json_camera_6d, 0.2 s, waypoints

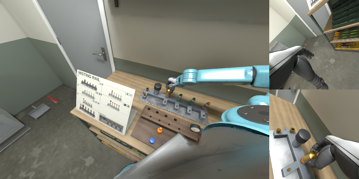R 252 5 655, 0 71 71, -6 -71 70, 25, tips 15 27 124, 24 67 125, 5 68 125. L -399 614 357, 0 70 71, 50 62 -61, 96, tips 15 12 123, 21 -106 124, 4 -106 125. Base. Head -30 46. Camera 1439, 0 -70 -71
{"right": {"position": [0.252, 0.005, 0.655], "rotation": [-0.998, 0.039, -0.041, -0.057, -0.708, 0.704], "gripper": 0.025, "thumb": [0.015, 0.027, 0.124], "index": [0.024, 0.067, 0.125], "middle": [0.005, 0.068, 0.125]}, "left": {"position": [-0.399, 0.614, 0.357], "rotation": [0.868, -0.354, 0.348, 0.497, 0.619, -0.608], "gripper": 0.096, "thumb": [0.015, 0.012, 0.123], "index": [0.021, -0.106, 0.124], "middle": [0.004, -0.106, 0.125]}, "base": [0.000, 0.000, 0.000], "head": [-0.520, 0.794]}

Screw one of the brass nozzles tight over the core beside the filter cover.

{"right": {"position": [0.252, 0.005, 0.655], "rotation": [-0.702, -0.507, 0.500, 0.712, -0.500, 0.493], "gripper": 0.011, "thumb": [0.018, 0.050, 0.117], "index": [0.022, 0.056, 0.122], "middle": [0.005, 0.056, 0.121]}, "left": {"position": [-0.399, 0.614, 0.356], "rotation": [0.868, -0.354, 0.348, 0.497, 0.619, -0.608], "gripper": 0.096, "thumb": [0.015, 0.012, 0.123], "index": [0.021, -0.106, 0.124], "middle": [0.004, -0.106, 0.125]}, "base": [0.000, 0.000, 0.000], "head": [-0.520, 0.794]}
